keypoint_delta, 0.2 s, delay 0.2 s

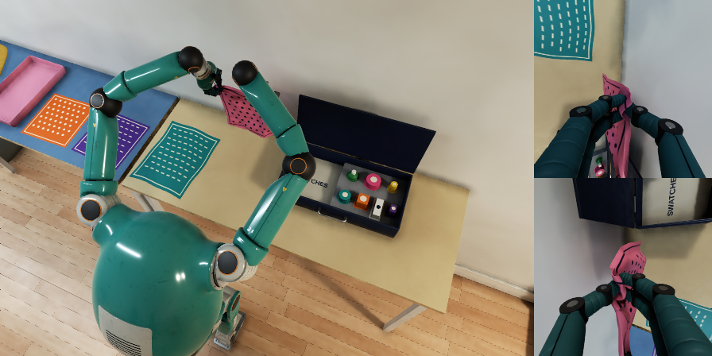R -57 975 870, 16 90 39, -34 43 -84, 0, tips 0 -11 144, 12 2 145, -12 1 146. L -215 977 935, 16 90 40, 35 -43 83, 0, tips 0 8 145, 12 -5 147, -12 -3 147. Base. Camera 1329, -4 87 50, 100 4 0

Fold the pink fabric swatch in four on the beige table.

R500500500t500525486i500481489m500479488 L500500500t500473484i500522488m500522488 B500500500
